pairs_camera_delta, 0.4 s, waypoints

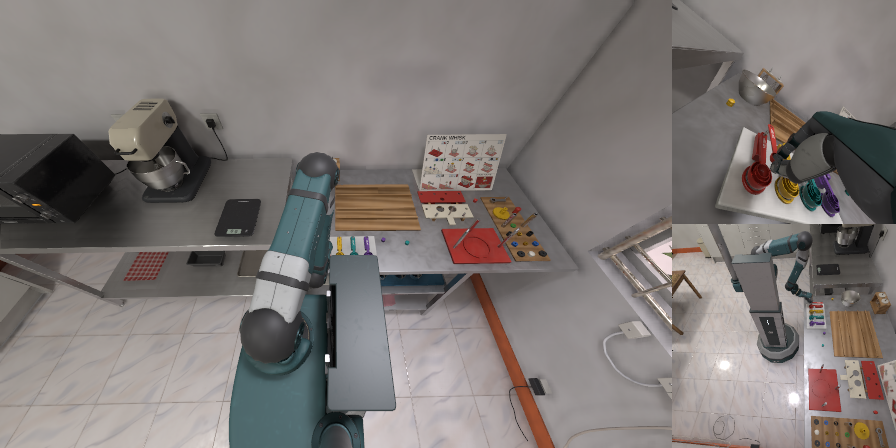R -44 124 964, 4 29 96, 28 -92 27, 0, tips 16 41 124, 19 51 126, 7 44 65. Base. Head -90 53. Camera 922, 0 -60 -80

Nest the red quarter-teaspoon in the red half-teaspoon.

position x=+1 y=+7 z=+9 rotation rx=+0.0 ry=+0.0 rz=-0.1 thumb thumb_x=+2 thumb_y=+11 thumb_z=-4 index index_x=+0 index_y=-12 index_z=-5 middle middle_x=+0 middle_y=+0 middle_z=+0 | base forward=+0 left=+0 turn_left=+0.0
